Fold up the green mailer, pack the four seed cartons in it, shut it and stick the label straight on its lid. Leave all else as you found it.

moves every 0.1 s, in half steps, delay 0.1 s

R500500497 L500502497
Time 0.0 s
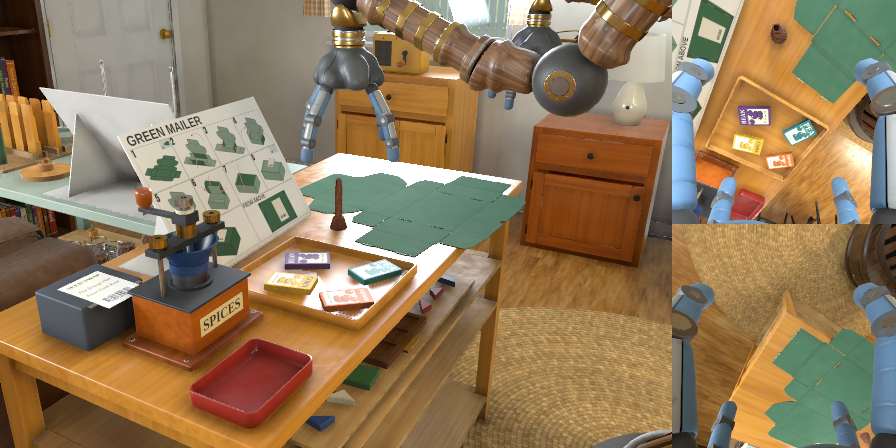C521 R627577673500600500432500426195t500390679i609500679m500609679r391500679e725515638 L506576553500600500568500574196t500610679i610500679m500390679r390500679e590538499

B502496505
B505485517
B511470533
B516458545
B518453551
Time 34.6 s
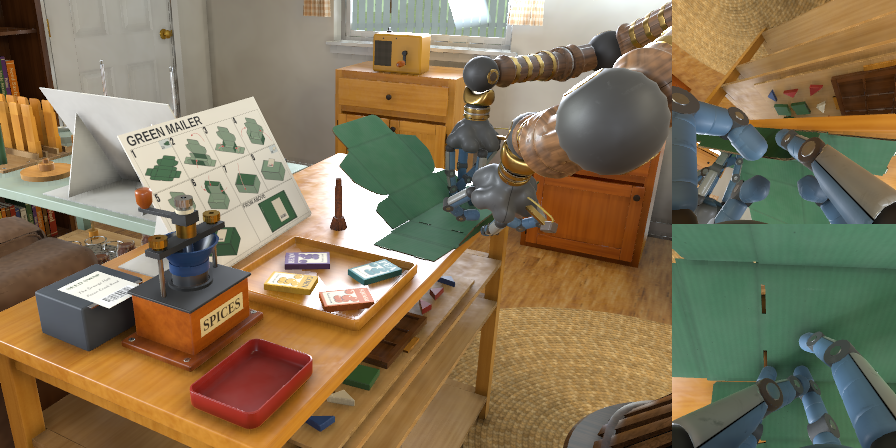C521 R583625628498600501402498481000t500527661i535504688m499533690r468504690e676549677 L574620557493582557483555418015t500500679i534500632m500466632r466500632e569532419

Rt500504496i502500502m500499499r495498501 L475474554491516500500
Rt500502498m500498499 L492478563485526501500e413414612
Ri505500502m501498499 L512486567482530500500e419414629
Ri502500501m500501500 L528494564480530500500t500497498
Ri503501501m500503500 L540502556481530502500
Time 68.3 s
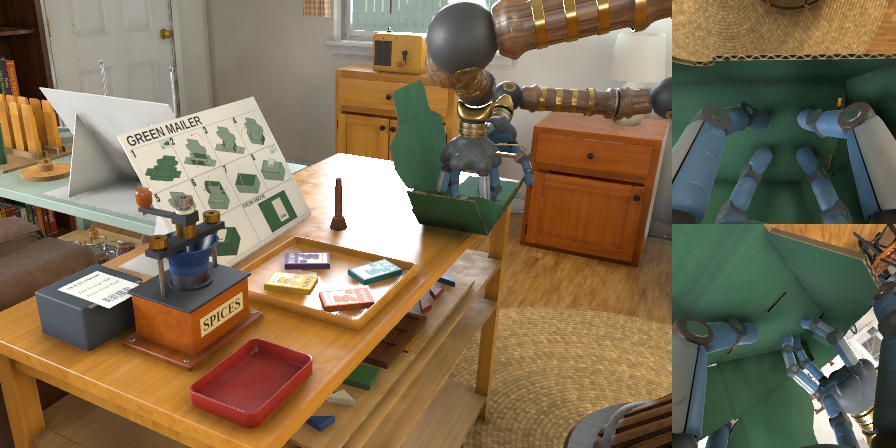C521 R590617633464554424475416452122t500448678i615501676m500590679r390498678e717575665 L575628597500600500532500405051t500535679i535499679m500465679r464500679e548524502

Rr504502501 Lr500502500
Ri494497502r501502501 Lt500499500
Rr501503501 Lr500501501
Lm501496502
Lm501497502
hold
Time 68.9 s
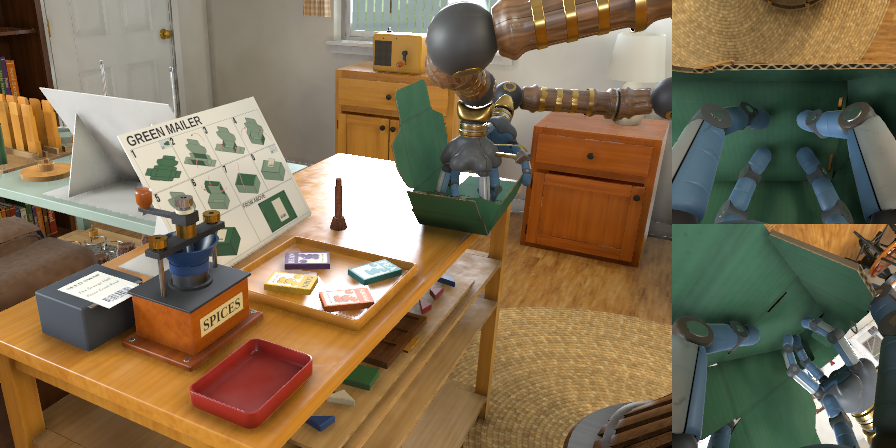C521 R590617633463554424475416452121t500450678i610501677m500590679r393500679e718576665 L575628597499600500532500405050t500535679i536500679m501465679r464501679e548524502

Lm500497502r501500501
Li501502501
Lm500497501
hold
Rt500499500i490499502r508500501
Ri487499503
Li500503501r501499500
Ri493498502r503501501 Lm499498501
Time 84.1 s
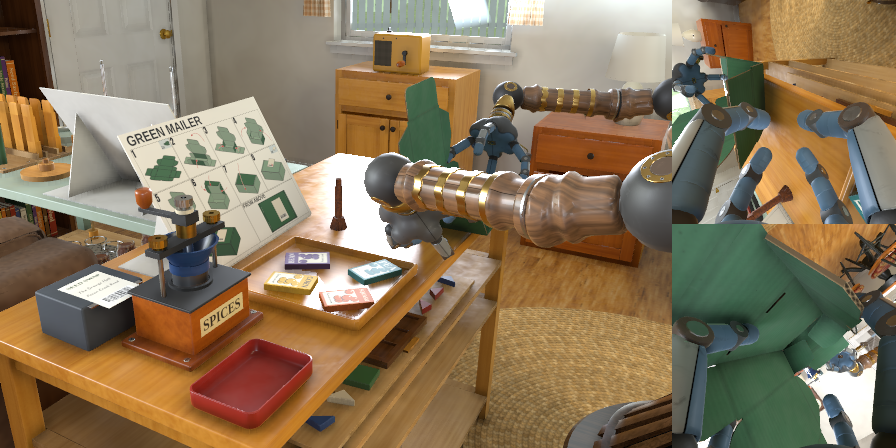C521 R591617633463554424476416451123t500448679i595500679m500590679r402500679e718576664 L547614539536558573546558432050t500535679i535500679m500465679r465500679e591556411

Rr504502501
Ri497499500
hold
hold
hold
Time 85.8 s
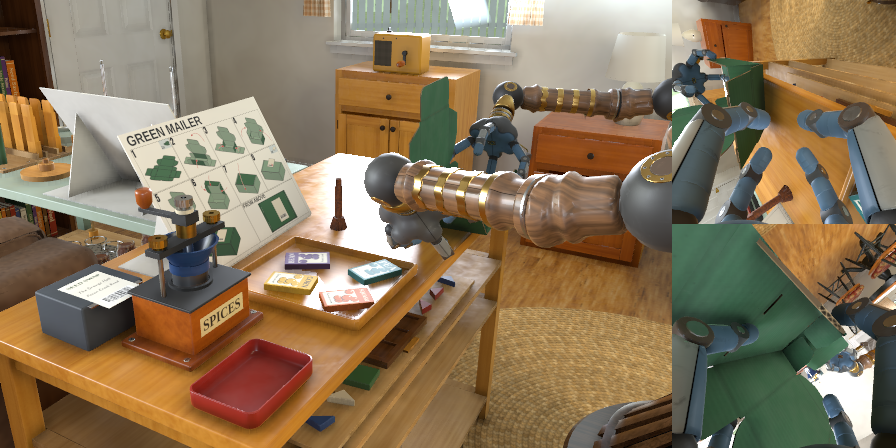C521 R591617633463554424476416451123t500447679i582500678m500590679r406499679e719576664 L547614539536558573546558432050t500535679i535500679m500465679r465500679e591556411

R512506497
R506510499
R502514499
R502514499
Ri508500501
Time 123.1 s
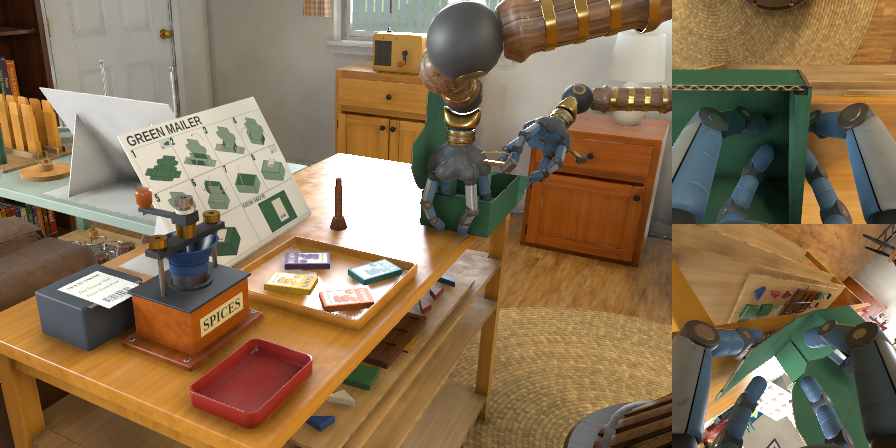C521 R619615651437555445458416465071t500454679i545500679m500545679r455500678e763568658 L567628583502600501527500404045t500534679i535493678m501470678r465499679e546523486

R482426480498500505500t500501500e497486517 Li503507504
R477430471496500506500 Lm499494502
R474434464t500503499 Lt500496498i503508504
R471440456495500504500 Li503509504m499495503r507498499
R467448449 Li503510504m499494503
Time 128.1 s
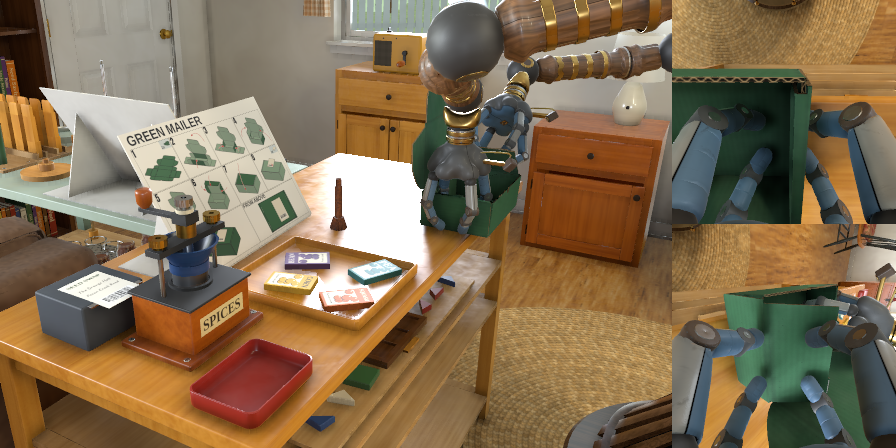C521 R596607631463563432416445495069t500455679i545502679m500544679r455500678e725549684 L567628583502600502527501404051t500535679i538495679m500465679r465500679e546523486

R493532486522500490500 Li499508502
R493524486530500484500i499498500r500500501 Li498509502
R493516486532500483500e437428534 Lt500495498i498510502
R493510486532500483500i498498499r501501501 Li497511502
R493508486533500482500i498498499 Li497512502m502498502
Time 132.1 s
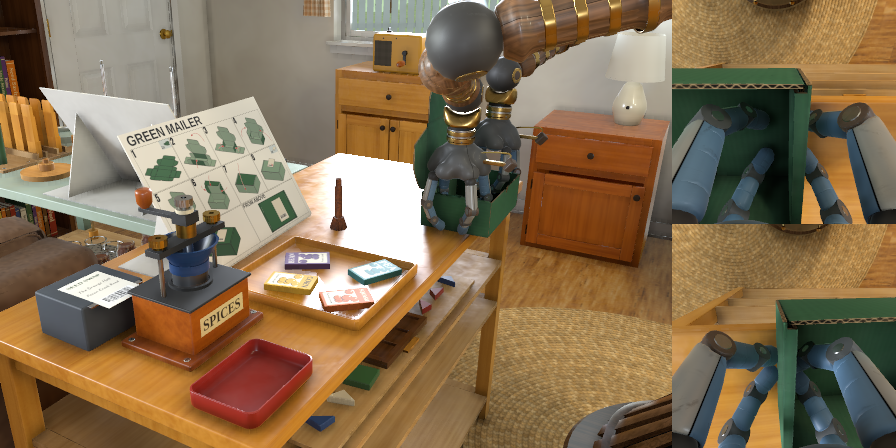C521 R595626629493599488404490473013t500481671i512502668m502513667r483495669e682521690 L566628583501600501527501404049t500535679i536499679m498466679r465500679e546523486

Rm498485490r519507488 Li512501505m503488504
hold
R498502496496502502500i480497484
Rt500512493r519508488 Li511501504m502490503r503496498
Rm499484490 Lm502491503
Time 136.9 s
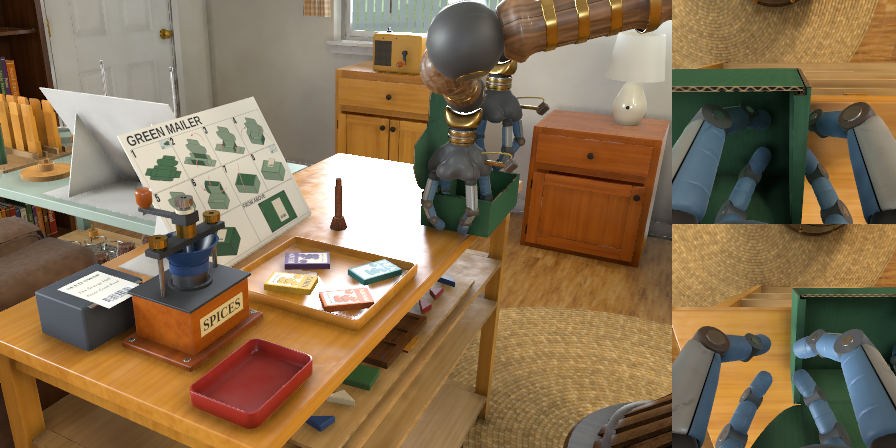C521 R596609635499600499404499473043t500466679i529500675m501528675r466500678e679508692 L567628583500600502527502404051t500535679i535500679m501464679r465500679e546523486

R504492503i514500507m499515507e493484499 L504520494i494500501m499509500r501499500
R504466505502500499500i515500507m498516507e504472505 L504514489i489500501m499512500r500499500
R516450515494498507500e545472516 L504510485t500499500i488500500m500513500r500499500
R532448525484496514500i496500498m500496498e598482529 L504504480i486501499m500513499
R545458534476494520500i492500496m501492496 L502500481t500498499i496502499m500502499r503500499
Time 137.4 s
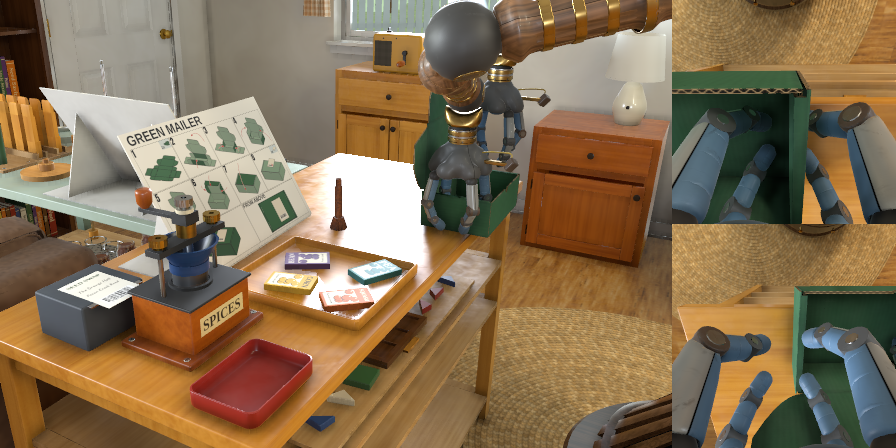C521 R598602638496600496404495472058t500466679i543500683m499544683r466500678e689503695 L567628582501600501527501404040t500535679i526499679m500475679r464500679e546522485

R550470536474494524500 L503496488t500492497i493501495m500508495r512500496
R552478540472494524500m500496498 L503504501t500486494i487500491m500514491r520500492
R549480539472494524500 L501518511t500484493i482500489m500519489r522500490
R547482540472496524500m500499500e638546483 L500514504t500501503i503500504m500497504r494500503
R544484537474496524500e617544476 L499498494t500506504i508500505m499492505r494498504
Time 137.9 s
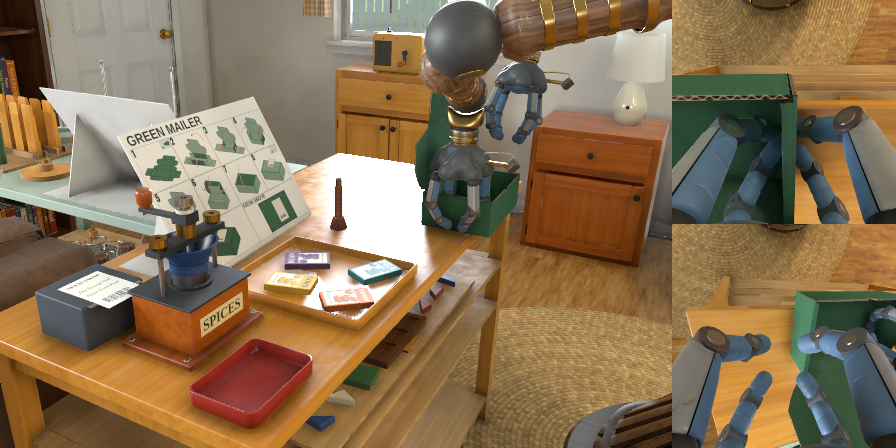C521 R611593647476592471410467471050t500465679i535500679m500536679r466500678e730512696 L567629582500600500527500404014t500522674i513500672m501489672r479502673e546523486

R526490523484496514500 L501494488t500501500i499500500m499500500r502497500
R509498505495498504500 L499494489t500491495i487500492m500513492r515500493
L497506499t500487494i482500490m500518490r519500491
L499516507t500491496i487500493m500513493r514500493
R501502497500500500500 Lt500497500i494500498m499506498r506498498
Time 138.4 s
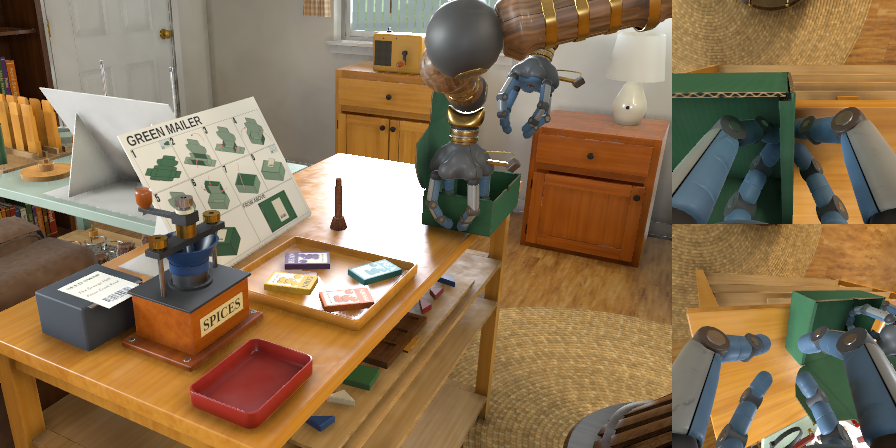C521 R615591651468587461414457473050t500465679i535500679m500535679r466500678e739515694 L567628581500600500527500404013t500521675i512500673m501489673r480502674e546522485

R502500499 L503500496t500497499i495500498m499504498
Lr505496498
Lm499506497r506496497
Li494501496
Lm498506497
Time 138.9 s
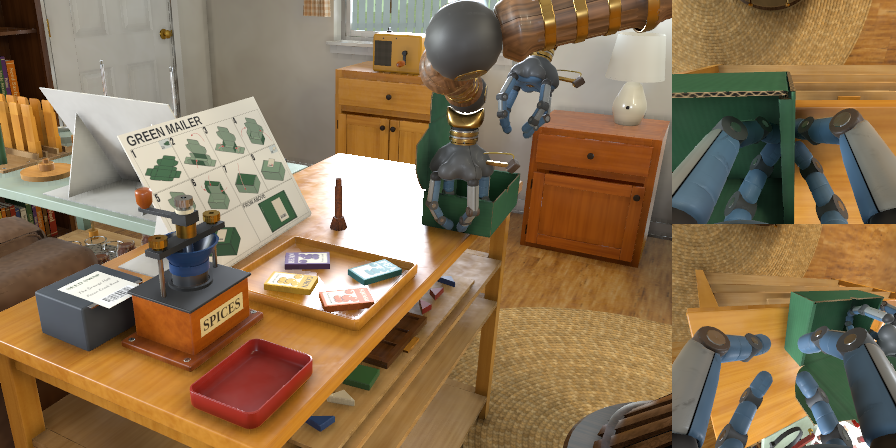C521 R615591651468587461414457473050t500465679i535500679m500535679r466500678e739516694 L567628581500600500527500404014t500521676i513499674m501488674r480502675e546522485

L500504500t500495497i491501495m498508495r509496495
R503504496 L500510504m498509495
L500512504t500494497i489501494m498510494r511495495
L502506499t500493496i488501493m498511494r511495494
L501500493r511494494
L501496488
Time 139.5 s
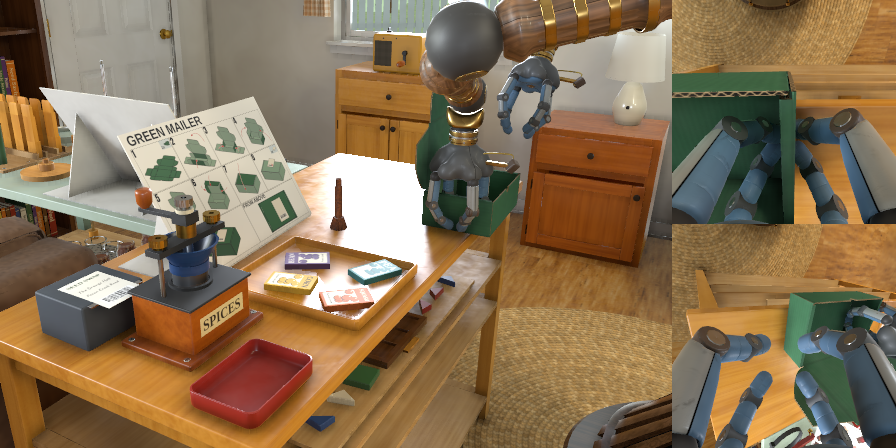C521 R615591651468587461414457473050t500465679i535500679m500535679r466500678e740516694 L567628581500600500527500404013t500521675i512499674m501489674r480502674e546523485

Lm498511493
L501506502
L500514509i488502493
L502508504r511494494
L502500495
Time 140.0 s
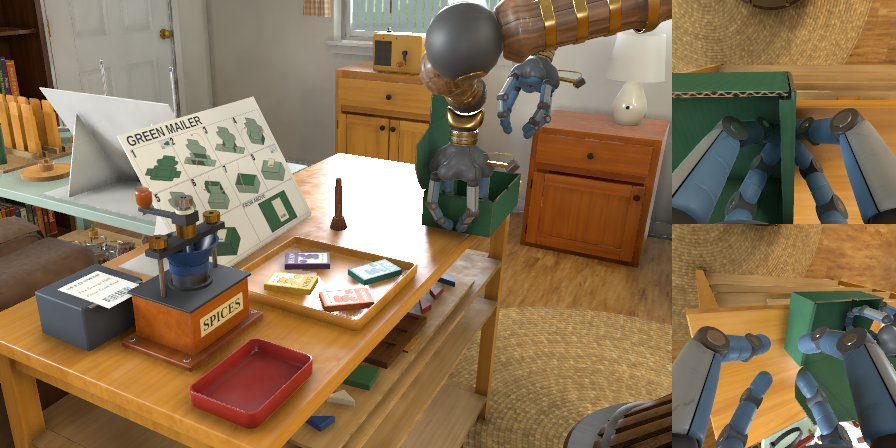C521 R615591651468587461414457473050t500465679i535500679m500535679r466500678e740516694 L567628581500600500527500404012t500521675i512500674m501489673r481502674e546523486

L502496490
L501492488
Lr511493495
Lr511493494
L501500497
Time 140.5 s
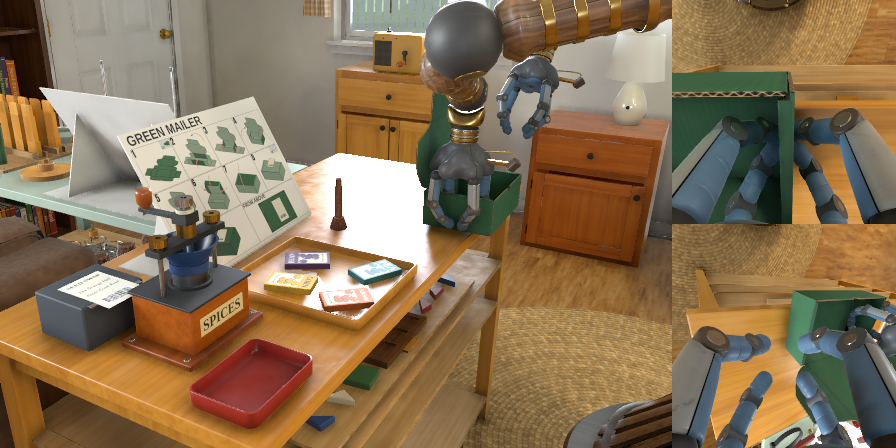C521 R615591651468587461414457473050t500465679i535500679m500535679r466500678e740516694 L567627580500600500527500404013t500521675i513499674m501488674r481502675e546522484

hold
Lr511493494
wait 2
R503498496 Lr511492494
hold
Li488503492
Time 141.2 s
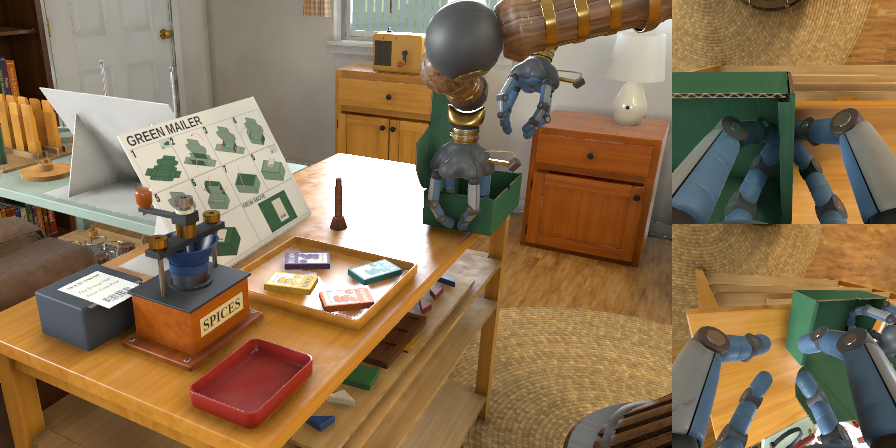C521 R615591651468587461414457473050t500465679i535500679m500535679r466500678e740516694 L567627580500600500527500404013t500521675i513499674m501488674r481501675e546522484

Lm497512493
hold
L494502501
L486500507
L472500515r511492494e499494512
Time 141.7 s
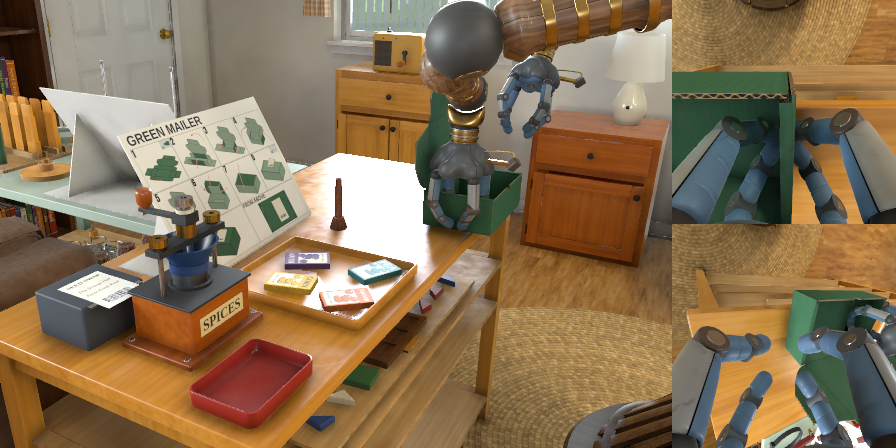C521 R615591651468587461414457473050t500465679i535500679m500535679r466500678e740516694 L566627580500600500527500404013t500521675i513499674m501488674r481501675e546522484

L459502521e500494522
L450502526e500496524
L448500527e501500522
L450500526e502500523
L452500525e502500523
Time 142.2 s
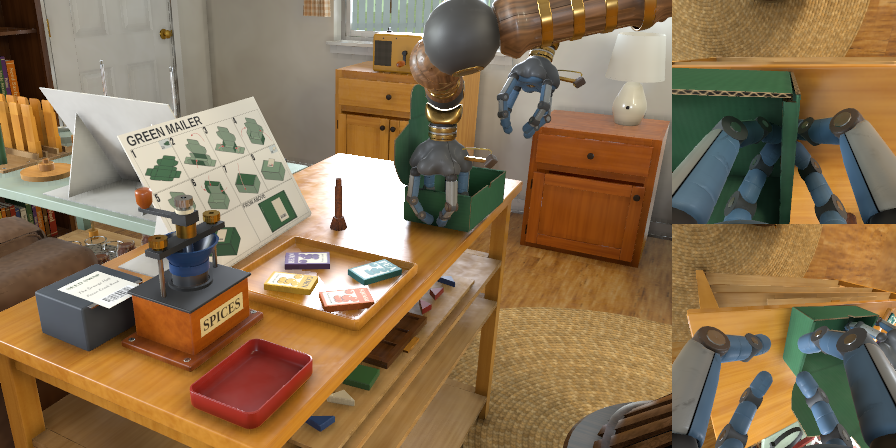C521 R615591651468587461414457473050t500465679i535500679m500535679r466500678e740516694 L554627587500600499527499404013t500521675i513499674m502488674r481500675e546521490

L460500519e502500523
L473500513
L486500504
hold
hold
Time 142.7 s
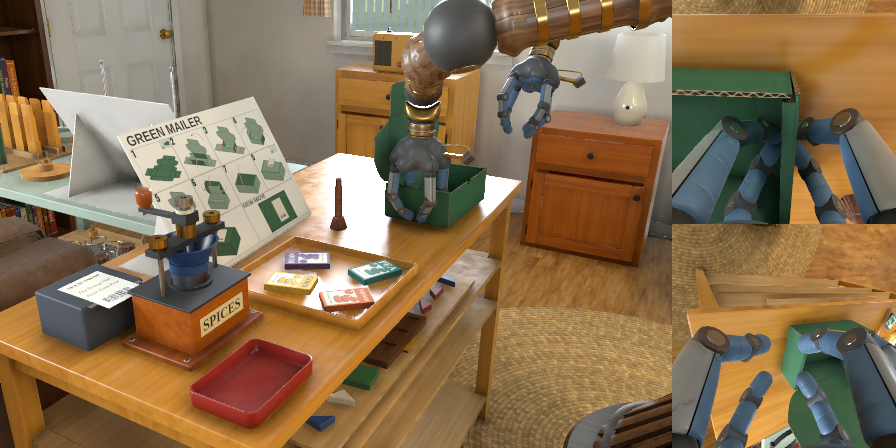C521 R615591651468587461414457473050t500465679i535500679m500535679r466500678e740516694 L546627592500600499527499404013t500521675i513499674m502488674r481500675e547521493

L501500497
Lt501494497i489503493m496511493r509496495
Lt500498499i495501497m498505497r504497498
Lt500501500i501500500m500499500r500499500
Lr499499500
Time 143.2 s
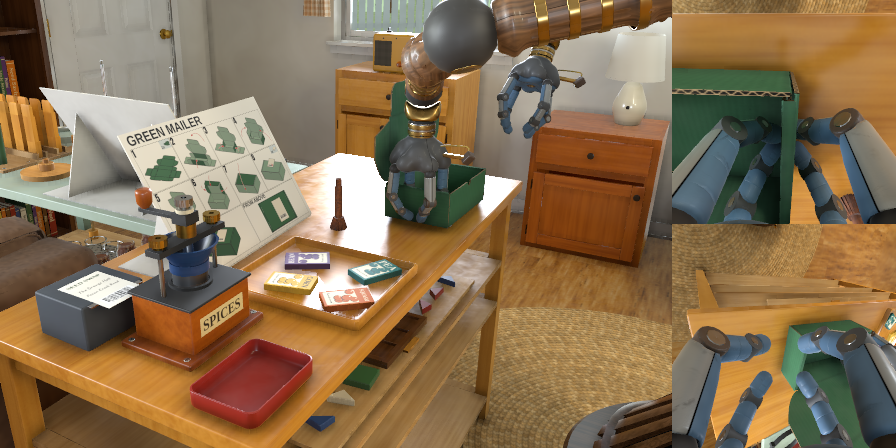C521 R615591651468587461414457473050t500465679i535500679m500535679r466500678e740516694 L546627591500600500527500404015t500522675i514499674m502487674r480501675e546521493

Lt500502500i501500500m500498500r498499500
Lt500502500i502500500m499498500r497499500
Lt500504500i503500500m499496500r496499500
Lt500511502i516501502m498482502r488499502
Lt500511502i517501503m498479503r489500503
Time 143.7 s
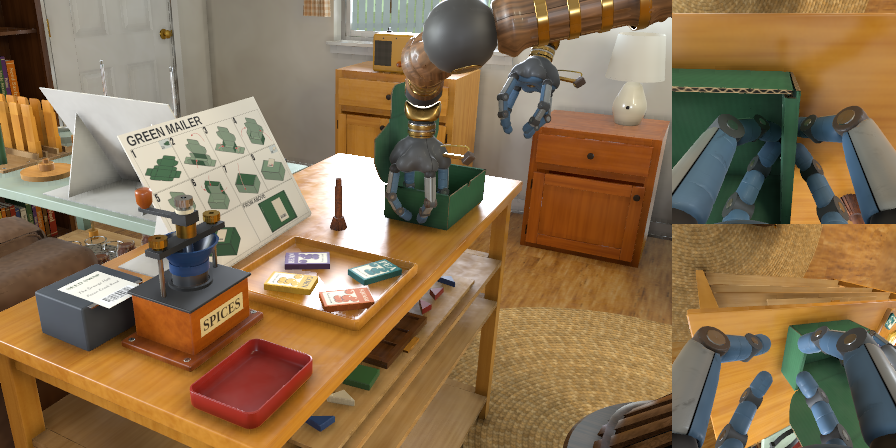C521 R615591651468587461414457473050t500465679i535500679m500535679r466500678e740516694 L546627591500600500527500404026t500527676i519499675m502481675r475500675e546521493

Lt500508503m499484504r491500503
Lt500502502i508500503
L501480497r498500501
L501452497i502500501
L499434498e492464497
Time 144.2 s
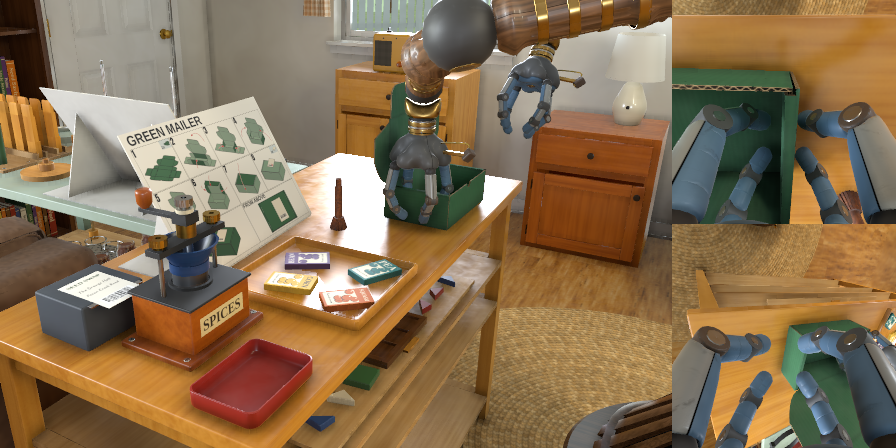C521 R615591651468587461414457473050t500465679i535500679m500535679r466500678e740516694 L546622592500600500527500404050t500534679i534500679m500465679r466500678e546519492

L501432497e492460497
L502430499e493458499
L502432499
L501452497
hold
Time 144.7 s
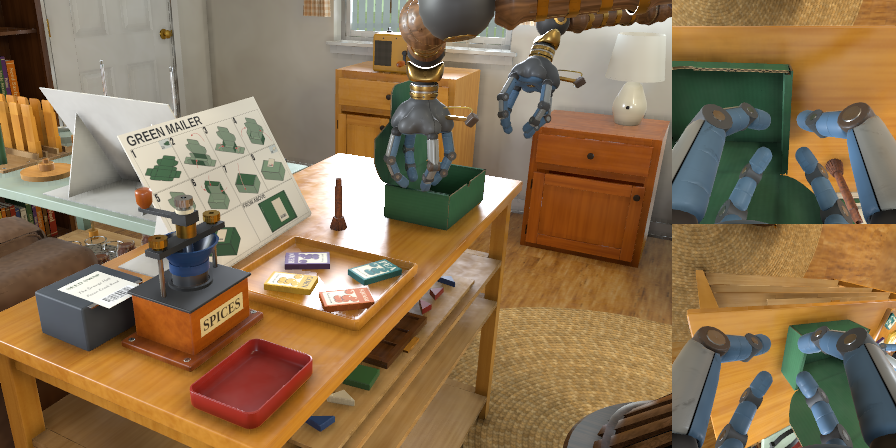C521 R615591651468587461414457473050t500465679i535500679m500535679r466500678e740516694 L546604592500600500527500404050t500534679i534500679m500465679r466500678e544508490

L501500497
hold
Lt500507500i496500500m500495500r504500500
Lt500506499m500496499
Lt500506499i491500496
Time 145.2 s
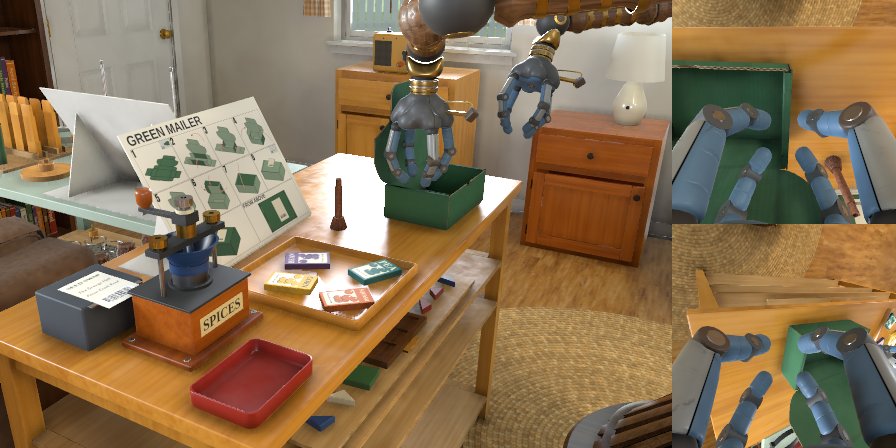C521 R615591651468587461414457473050t500465679i535500679m500535679r466500678e740516694 L546604592500600500527500404057t500539679i532500679m500462678r468500679e544508490

Lt500508500i491500496m500495499
Lt500510500i491500496m500494500
Lt500510501i491500496m500494501
Lt500511501i492500496m500493501
Lt500511501i492500496m500493501
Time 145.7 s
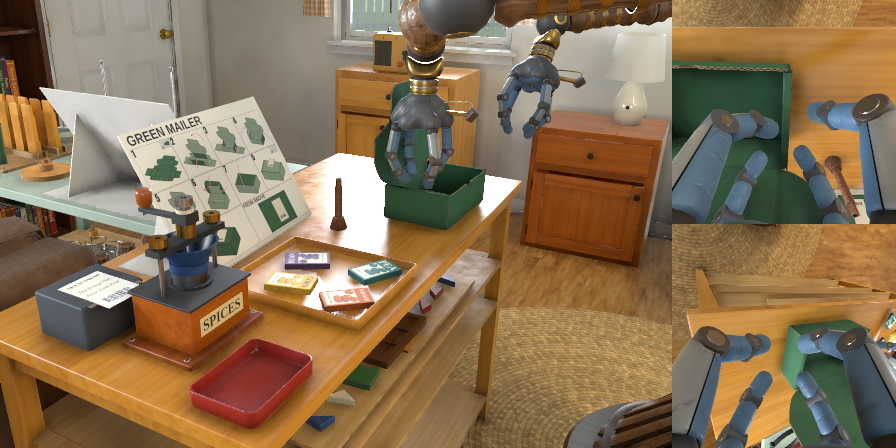C521 R615591651468587461414457473050t500465679i535500679m500535679r466500678e740516694 L546604592500600500527500404077t500552679i519500673m500455678r470500678e544508490

Lt500510500i492500495m500493500
Li492500495m500493500
Li492500495m500493501
Li492500495m500493501
Li493500494m500493500
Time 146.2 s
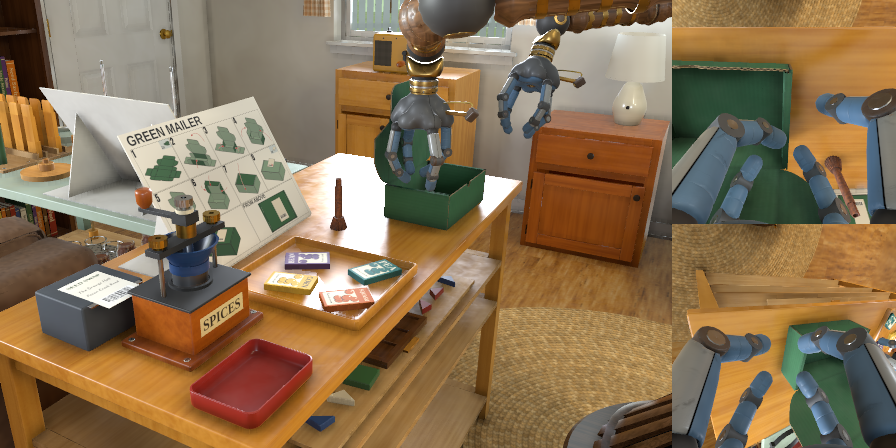C521 R615591651468587461414457473050t500465679i535500679m500535679r466500678e740516694 L546604592500600500527500404097t500562679i508500666m500445679r470500678e544508490

Li493500495m500494500
L498498486501510502500i493500495m500495500
L492496469502524504500i493500495
R500500496 L487496459502532504500i494500494
L487496458502536504500i494500494e497484466
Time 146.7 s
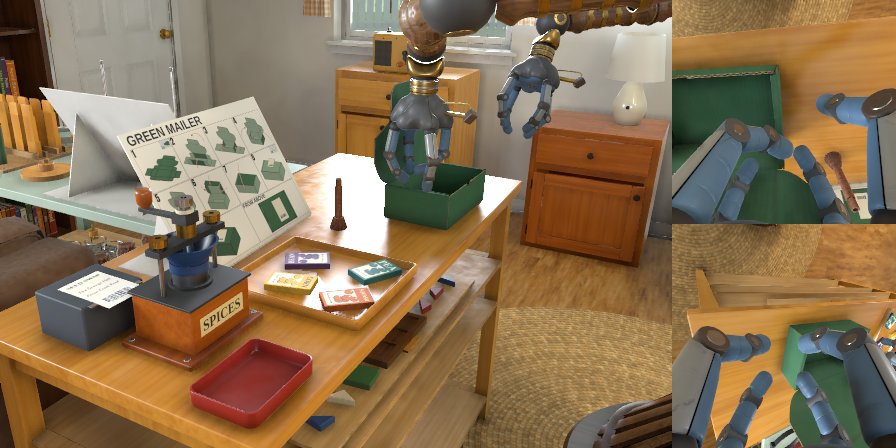C521 R615591651468587461414457473050t500465679i535500679m500535679r466500678e740516694 L545603587498600501512501401104t500562679i498500658m500439679r470500678e544507485

L487496458502536504500i494500494
L487496458502534504500i494500494
L487496458500534504500i494500494
L482496453501534506500i494500494
L474496439503532505500i495500494e504482443
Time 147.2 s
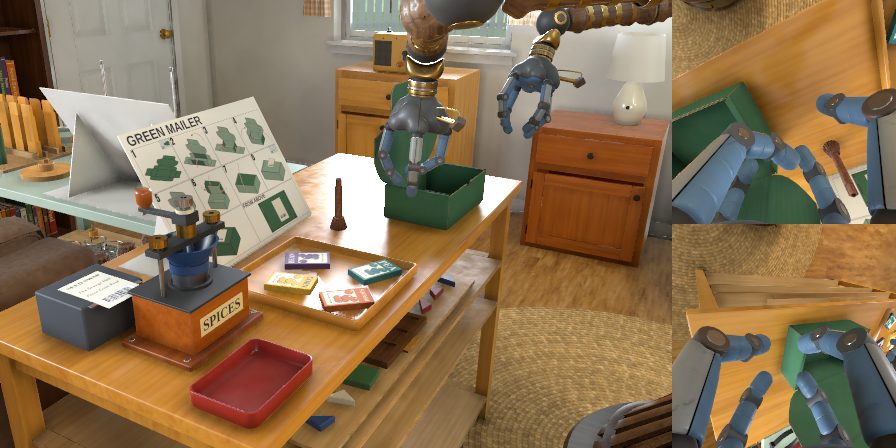C521 R615591651468587461414457473050t500465679i535500679m500535679r466500678e740516694 L540602575494600503479502402104t500562679i489500649m500438679r470500678e543503473

L463498427503528505500i495500494e507480435
L449498420500508504500i495500493e510486431
L439500418500486504500i495500493e512494432
L432504422499466503500i495500493e512502446
L428506428500450500500i496500493e511504457
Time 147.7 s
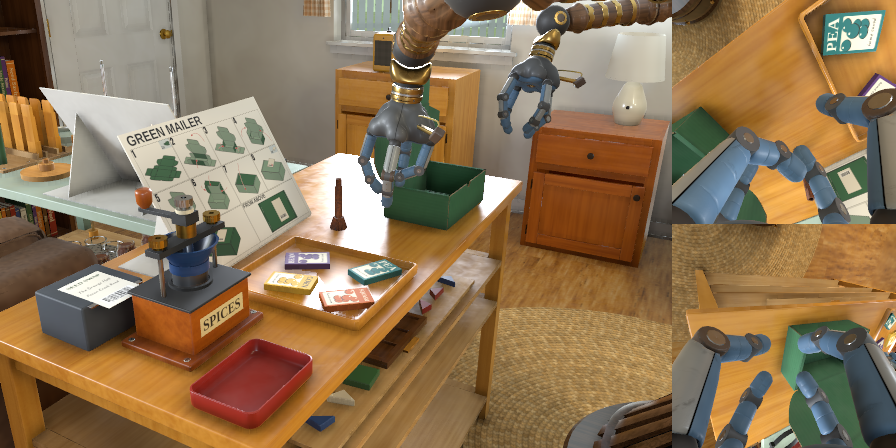C521 R615591651468587461414457473050t500465679i535500679m500535679r466500678e740516694 L526601555490599504479501402104t500562679i482500640m500438679r470500678e546500454

L428508432500442500500i496500493e509504467
L428508432498440501500i496500493e509506472
L431506433498442501500i496500493e509512476
L431506433500442500500i496500493e508508479
L431508433501442502500i497500493e507508481
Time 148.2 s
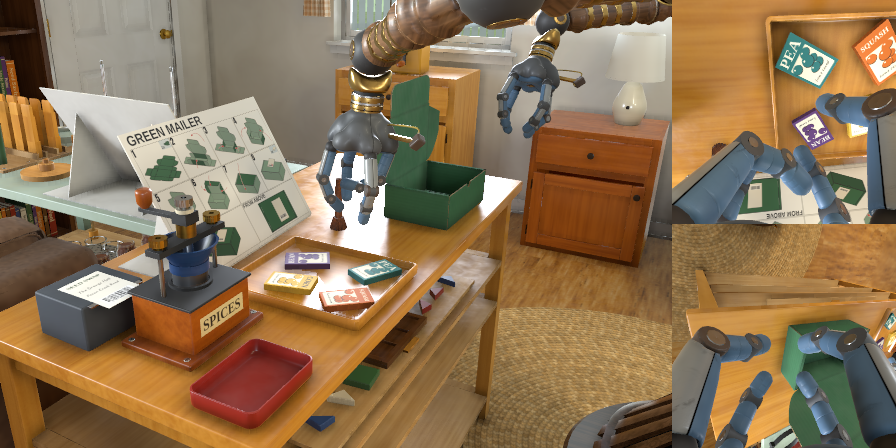C521 R615591651468587461414457473050t500465679i535500679m500535679r466500678e740515693 L506603537491600498534501406104t500562679i476500629m500438679r470500678e549502445

L429506434499442503500i497500493e504508489
L429504434498442501500i498500494e504512494
R502502499 L429506434500442500500i499500495e503512496
L428508432500442500500i499500496e501514502
L430508431498442501500i500500497e499514507
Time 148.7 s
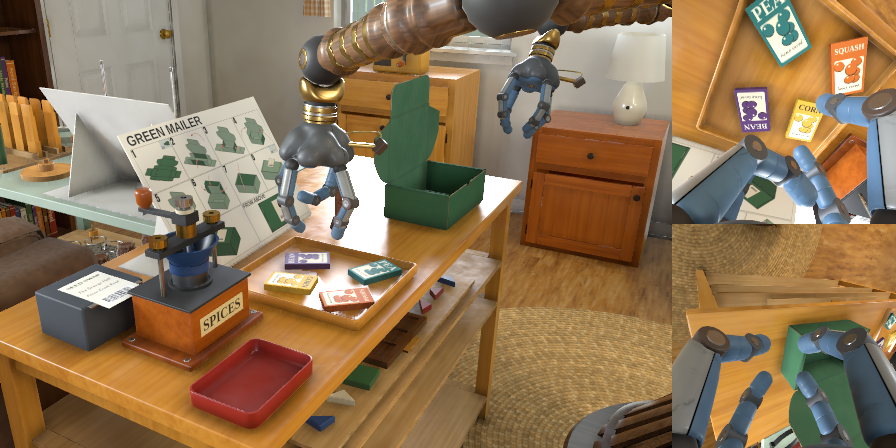C521 R615591651468587461414457473050t500465679i535500679m500535679r466500678e740516694 L486605518494600493579501438104t500562679i473500621m500438679r470500678e550505442

L431506433499442503500i500500497e495512513
L430506436499444503500i500500497e495512518
L452504454499460503500i500500497
L482500480i500500497
hold
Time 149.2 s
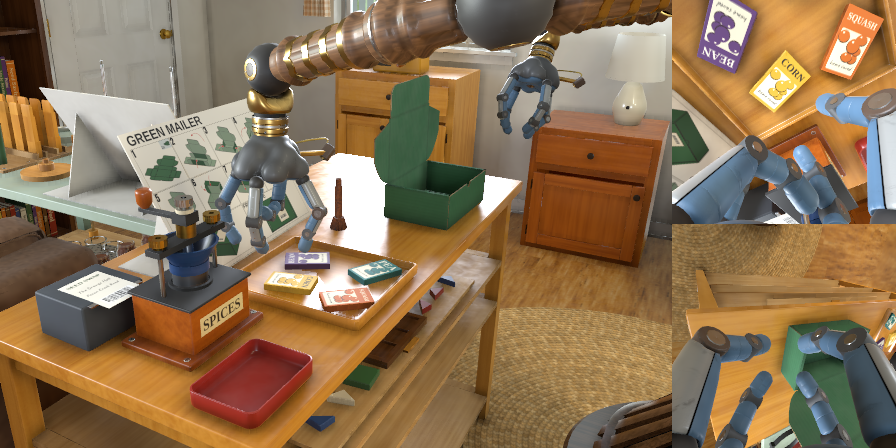C521 R615591651468587461414457473050t500465679i535500679m500535679r466500678e740516694 L472606505497600491597501474104t500562679i473500617m500438679r470500678e550507445

Li501500498
L503500501500500500500i501500498
Li501500498
Lr504500500
Lr508500496
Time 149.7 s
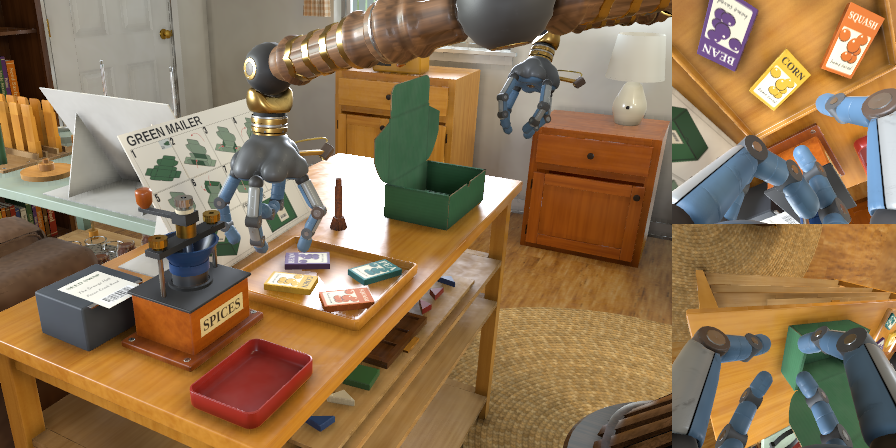C521 R615591651468587461414457473050t500465679i535500679m500535679r466500678e740516694 L472606505496599490597501474104t500562679i474500614m500438679r470500678e550507445

Lr508500497
Lr508500496
Lr508500496
Lr508500496
Lr508500496
